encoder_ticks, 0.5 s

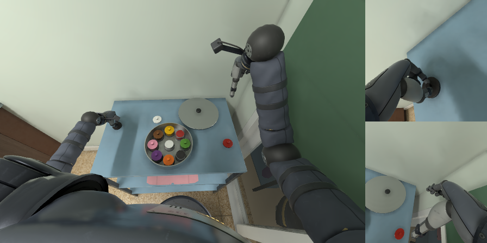R joints 52 0 -29 103 8 -115 32, 574 -53 372, 0 0 -100, 100 0 0, 96, tips 15 -12 123, 21 106 124, 4 106 125, -13 107 122, -28 104 102. L joints -8 39 10 84 33 -48 11, 456 535 23, 0 0 -100, -94 -35 0, 0, tips 15 -36 124, 16 -58 125, 6 -44 71, -10 -40 63, -21 -39 57. Torso joints 838. Base. Camera 119 20 718, 55 15 -82, 27 -96 0
2637,2054,1717,3216,2143,737,2409,96,15,-12,123,21,106,124,4,106,125,-13,107,122,-28,104,102,1960,2495,2166,3003,2427,1503,2176,0,15,-36,124,16,-58,125,6,-44,71,-10,-40,63,-21,-39,57,838,0,0,2048

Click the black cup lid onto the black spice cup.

2637,2054,1718,3216,2143,738,2409,96,15,-12,123,21,106,124,4,106,125,-13,107,122,-28,104,102,1910,2486,2192,3189,2370,1382,2268,0,17,-50,119,19,-43,120,6,-44,66,-9,-40,58,-21,-40,53,838,0,0,2048
